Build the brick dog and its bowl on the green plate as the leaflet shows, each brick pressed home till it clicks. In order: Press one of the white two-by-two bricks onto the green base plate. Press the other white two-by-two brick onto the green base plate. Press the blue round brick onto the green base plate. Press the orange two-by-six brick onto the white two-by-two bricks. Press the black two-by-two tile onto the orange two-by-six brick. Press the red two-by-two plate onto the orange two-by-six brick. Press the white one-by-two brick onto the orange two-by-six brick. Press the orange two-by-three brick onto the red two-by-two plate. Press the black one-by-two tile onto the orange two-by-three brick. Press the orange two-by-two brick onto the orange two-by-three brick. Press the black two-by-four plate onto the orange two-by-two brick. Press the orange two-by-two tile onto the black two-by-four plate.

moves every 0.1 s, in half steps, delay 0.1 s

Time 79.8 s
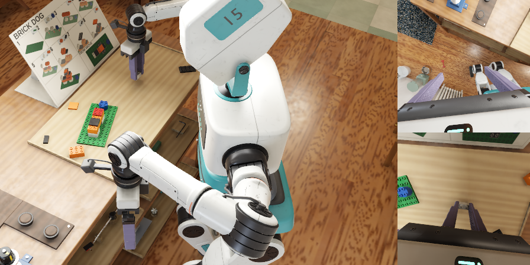C548 R465827612499600500551500586030e537757632 L479773418500600500491500600128e539705373

R465458413500532498500
R457478393498538500500
R453488384498542500500
R451488382498544502500e397446464
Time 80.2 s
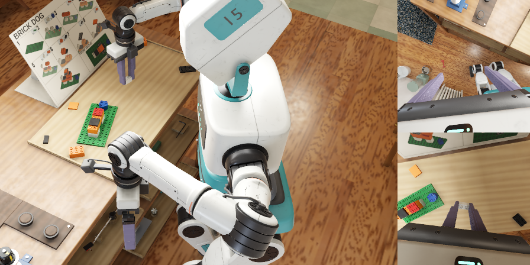C548 R455819589501600501573499568030e517747629 L479773418500600500491500600128e539705373

R451488382498544502500e399446455
R451486384498544502500e401456445
R451488384498544502500e403466435
R453490384498544502500e409468426
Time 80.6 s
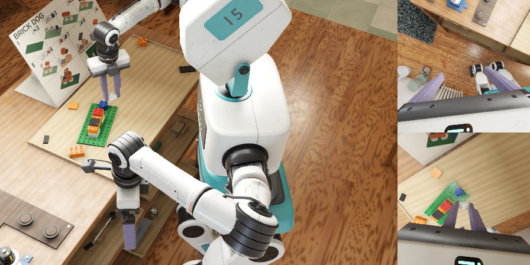C548 R446816567500600501590499544030e500739621 L479773418500600500491500600128e540705373

R452492386498544502500
R456496397498544502500
R469516424498542502500
R480534457500542502500
